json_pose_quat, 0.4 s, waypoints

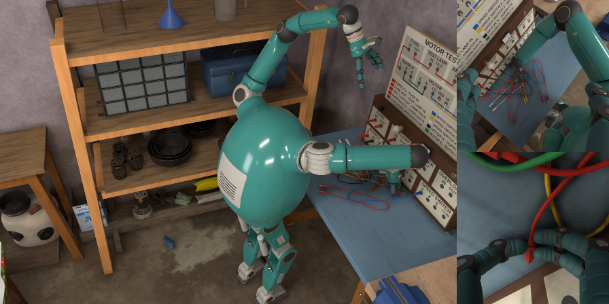R 499 -317 2, 24 -21 -95, 83 55 9, 5, tips 0 -14 129, 12 8 129, -12 8 131. L 283 -174 612, 26 -46 -85, -93 -34 -11, 126, tips 0 75 145, 12 -74 147, -12 -74 147. Base. Camera -837 -966 1350, 40 64 -66, 84 -54 0
{"right": {"position": [0.499, -0.317, 0.002], "rotation": [0.158, 0.475, 0.865, -0.033], "gripper": 0.005, "thumb": [0.000, -0.014, 0.129], "index": [0.012, 0.008, 0.129], "middle": [-0.012, 0.008, 0.131]}, "left": {"position": [0.283, -0.174, 0.612], "rotation": [0.111, 0.779, -0.564, 0.250], "gripper": 0.126, "thumb": [0.000, 0.075, 0.145], "index": [0.012, -0.074, 0.147], "middle": [-0.012, -0.074, 0.147]}, "base": [0.000, 0.000, 0.000]}

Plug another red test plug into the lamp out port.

{"right": {"position": [0.497, -0.318, 0.039], "rotation": [0.157, 0.474, 0.866, -0.034], "gripper": 0.000, "thumb": [0.000, 0.000, 0.121], "index": [0.012, -0.002, 0.125], "middle": [-0.012, -0.004, 0.124]}}
